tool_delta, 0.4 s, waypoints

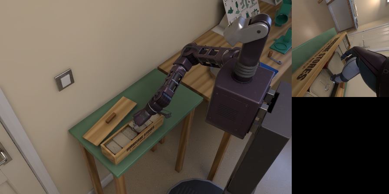R -38 1074 801, -33 90 30, -69 -1 -73, 35, tips 13 7 105, 13 71 106, 5 37 53, -8 36 47, -18 35 43. Base. Camera 2039, 0 74 68, 100 0 0

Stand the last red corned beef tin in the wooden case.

R500500501500500500485t501522497i501478496m500500500r500500500l500500500 B500500500
